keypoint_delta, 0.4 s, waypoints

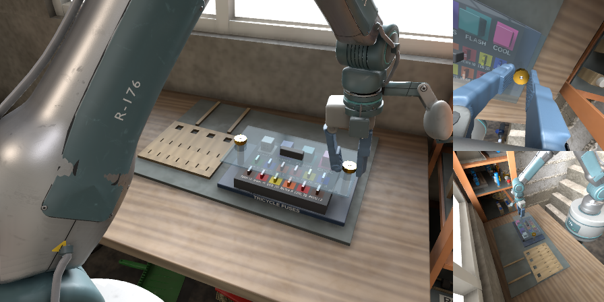R 241 462 548, 10 99 -3, 93 -11 -35, 26. Base. Camera 559, -2 60 80, 100 4 0

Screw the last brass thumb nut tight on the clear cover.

R501499499486502505515499497 B500500500
